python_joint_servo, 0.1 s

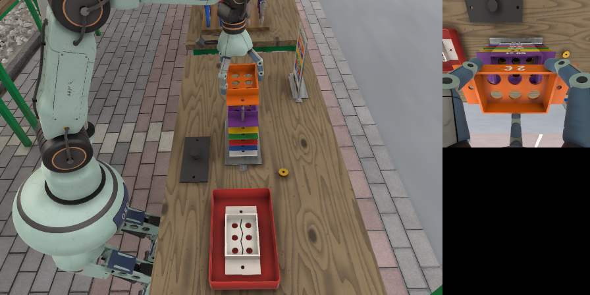R joints -30 9 88 -6 73 -28, 408 220 270, 0 0 -100, 50 86 0, 112, tips 0 -65 148, 52 26 147, -60 34 146. Torso joints 157. Base. Camera 406 -568 823, -5 68 -73, 100 1 -5
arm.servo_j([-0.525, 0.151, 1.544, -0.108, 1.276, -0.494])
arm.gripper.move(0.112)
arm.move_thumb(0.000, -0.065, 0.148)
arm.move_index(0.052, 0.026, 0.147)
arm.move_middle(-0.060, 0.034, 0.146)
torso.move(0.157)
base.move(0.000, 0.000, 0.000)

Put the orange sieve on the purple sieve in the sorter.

arm.servo_j([-0.526, 0.155, 1.550, -0.110, 1.266, -0.491])
arm.gripper.move(0.097)
arm.move_thumb(0.000, -0.058, 0.148)
arm.move_index(0.040, 0.023, 0.148)
arm.move_middle(-0.041, 0.024, 0.147)
